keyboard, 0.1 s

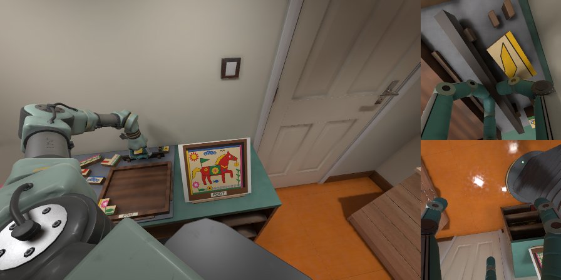R 453 321 -76, 0 100 0, -85 0 52, 142, tips 0 -82 147, 71 41 147, -71 41 147. L -358 622 547, 0 100 0, -15 0 99, 8, tips 0 17 132, 8 -6 131, -7 -6 131. Base. Camera 1419, 0 68 74, 100 0 0

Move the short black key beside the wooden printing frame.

L> r9 x8
